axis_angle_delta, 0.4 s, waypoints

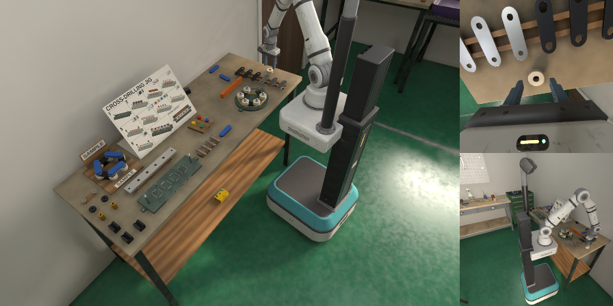R 513 -161 51, 1 0 -100, 100 3 1, 54. Base. Camera -546 1135 1136, 51 -43 -75, -71 -70 -8

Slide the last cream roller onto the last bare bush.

position: 0.0 0.1 -3.5; rotation: 0.40 0.91 -0.10 0.1
base: 0.0 0.0 0.0
